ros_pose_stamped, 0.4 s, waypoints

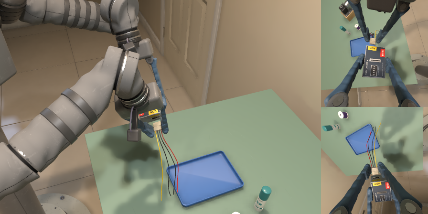R 569 143 222, 16 35 -92, -82 -48 -32, 21. L 512 207 238, 44 -27 -85, -85 -44 -30, 59. Camera 793 -335 807, -30 66 -69, 91 42 1
right_pose: {position: {x: 0.5687, y: 0.1426, z: 0.2216}, orientation: {x: -0.860, y: 0.472, z: 0.016, w: 0.195}}
right_gripper: {position: 0.0214}
left_pose: {position: {x: 0.5120, y: 0.2074, z: 0.2377}, orientation: {x: -0.803, y: 0.531, z: -0.270, w: 0.008}}
left_gripper: {position: 0.0594}

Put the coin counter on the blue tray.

right_pose: {position: {x: 0.5616, y: 0.1523, z: 0.2245}, orientation: {x: -0.859, y: 0.472, z: 0.013, w: 0.195}}
right_gripper: {position: 0.0000}
left_pose: {position: {x: 0.5118, y: 0.2074, z: 0.2382}, orientation: {x: -0.803, y: 0.531, z: -0.271, w: 0.008}}
left_gripper: {position: 0.0492}
